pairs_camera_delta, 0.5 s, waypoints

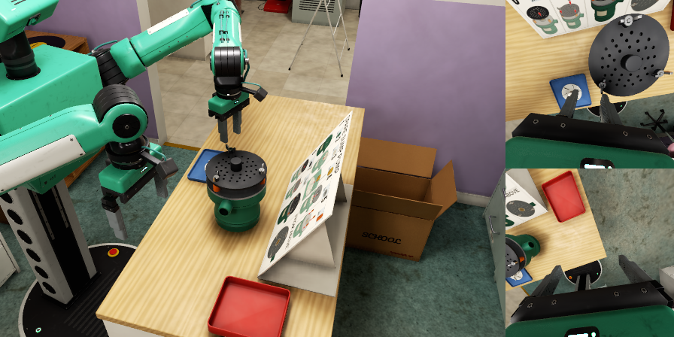R -203 78 784, 0 78 63, -45 56 -70, 110. L -60 -95 1156, 0 78 63, -61 50 -61, 44. Base. Camera 873, 1 -78 -63

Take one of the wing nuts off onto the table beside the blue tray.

R: position x=+0 y=+1 z=-1 rotation rx=+0.1 ry=-0.3 rz=+0.3 | L: position x=+1 y=+20 z=-23 rotation rx=-0.1 ry=+13.6 rz=+11.0 | base forward=+0 left=+0 turn_left=+0.0
